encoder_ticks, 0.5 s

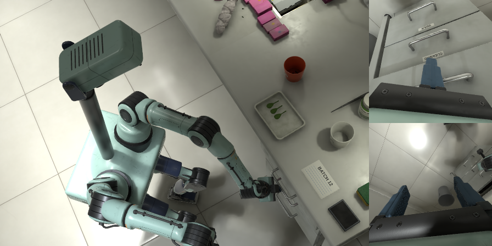R joints -23 9 -20 65 -17 94 -2, 356 -284 465, 0 0 -100, 0 100 0, 94. L joints -23 63 -12 77 -71 41 87, 491 94 29, 37 37 -85, -31 91 26, 0. Torso joints 144. Camera 601 -485 1961, -26 36 -90, 94 30 -16
1790,2151,1816,2793,1854,3123,2021,94,1788,2768,1911,2923,1237,2511,3043,0,144

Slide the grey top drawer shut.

1790,2153,1816,2791,1854,3124,2021,94,1824,2774,1919,2873,1252,2509,2986,0,144
